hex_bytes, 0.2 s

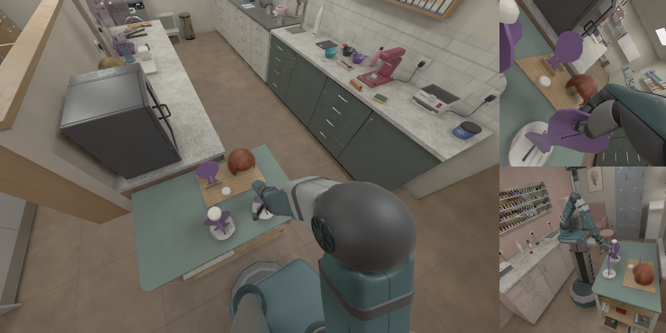R 50 725 312, 14 98 12, -47 -4 88, 1, tips 15 39 124, 22 54 126, 4 54 125. Base. Head 63 57. Camera 970, 0 84 54, 100 0 0

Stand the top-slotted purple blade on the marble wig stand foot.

800800800800800800FFF800800800800800800800800800800800800800800
